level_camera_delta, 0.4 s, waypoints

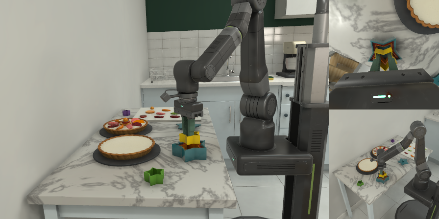R 74 299 875, 0 100 -1, -52 1 85, 21. Base. Camera 381, -1 23 97, 100 4 0

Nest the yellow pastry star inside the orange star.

R499503500500500500503 B500500500
